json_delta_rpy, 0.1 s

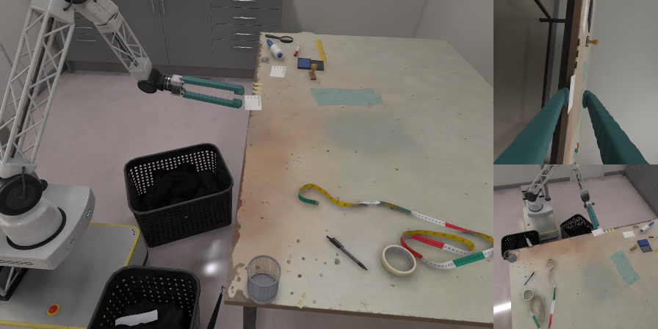R 785 614 846, 99 1 -16, 16 0 99, 41. Camera 923 -676 1617, -5 73 -68, 100 8 1

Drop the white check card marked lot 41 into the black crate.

{"arm": {"position": {"x": 6.4, "y": 1.2, "z": -4.3}, "rotation": {"roll": 0.0, "pitch": -0.7, "yaw": 0.1}}}
